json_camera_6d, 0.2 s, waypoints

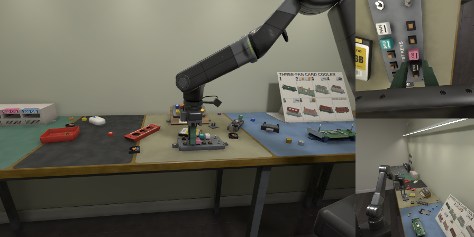R 54 79 667, -1 95 31, 10 31 -94, 28. Base. Camera 323, 1 -95 -31
{"arm": {"position": [0.054, 0.079, 0.667], "rotation": [0.995, -0.023, 0.093, 0.095, 0.314, -0.945], "gripper": 0.028}, "base": [0.000, 0.000, 0.000]}

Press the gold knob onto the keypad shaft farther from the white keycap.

{"arm": {"position": [0.060, 0.059, 0.662], "rotation": [0.995, -0.022, 0.093, 0.095, 0.315, -0.944], "gripper": 0.028}, "base": [0.000, 0.000, 0.000]}
